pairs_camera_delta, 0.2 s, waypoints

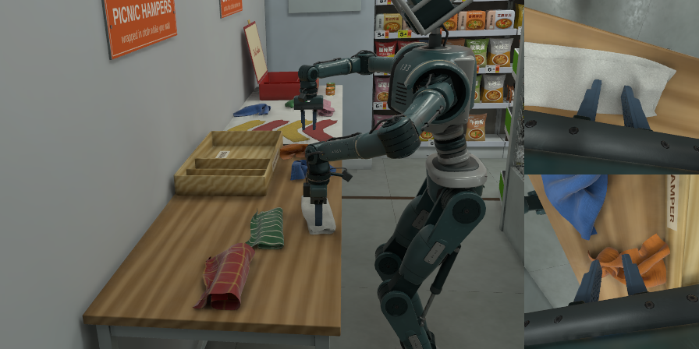R 183 -187 2179, 4 94 33, -99 -1 14, 30. L 169 135 1659, 4 94 34, -11 34 -93, 30. Base. Camera 706, -4 -94 -34

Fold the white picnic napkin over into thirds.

R: position x=+1 y=+1 z=+1 rotation rx=+0.1 ry=+2.4 rz=+0.8 grip=+4 | L: position x=-1 y=-20 z=-3 rotation rx=+0.0 ry=+0.0 rz=+0.1 grip=+4 | base forward=+0 left=+0 turn_left=+0.0
